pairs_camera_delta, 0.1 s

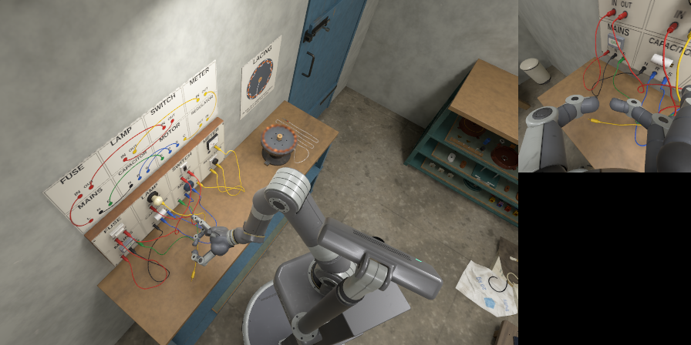R -263 304 1363, -88 31 37, -4 -81 59, 16, tips 0 -21 158, 30 125 156, 0 18 160, -30 122 159. Base. Camera 2381, 7 -53 -85

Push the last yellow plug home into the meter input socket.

position x=+4 y=+25 z=+11 rotation rx=+3.8 ry=-3.2 rz=-7.7 thumb thumb_x=+0 thumb_y=-1 thumb_z=+1 index index_x=+0 index_y=+1 index_z=-1 middle middle_x=+0 middle_y=+0 middle_z=+0 ring ring_x=+0 ring_y=+3 ring_z=-2 | base forward=+0 left=+0 turn_left=+0.0
